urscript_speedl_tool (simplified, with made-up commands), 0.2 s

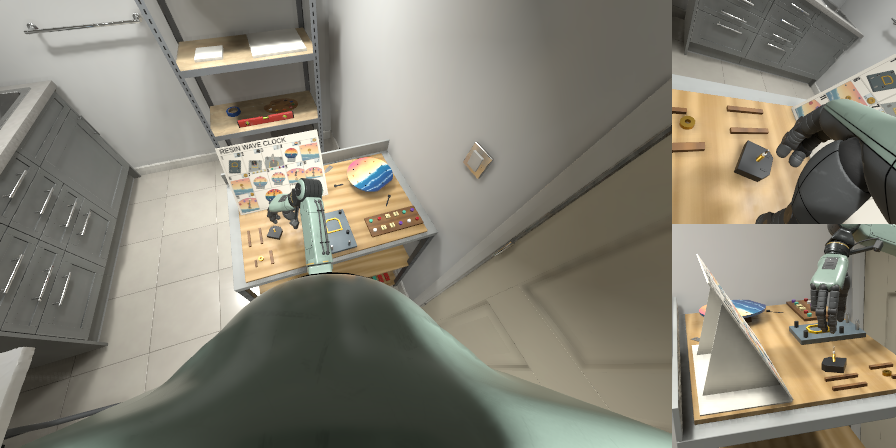R -202 776 494, 1 100 0, -92 1 40, 68, tips 20 13 149, 31 100 150, 9 99 150, -14 49 80. Base. Camera 890, 0 85 53, 100 0 0

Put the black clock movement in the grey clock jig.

speedl(in_tool([0.058, 0.171, 0.065, -0.01, -0.03, -0.57]), a=5)
rq_move(105)
set_thumb([0.000, 0.000, 0.000])
set_index([0.000, 0.000, 0.000])
set_middle([0.000, 0.000, 0.000])
set_ring([0.000, 0.000, 0.000])
set_base([0.000, 0.000, 0.00])
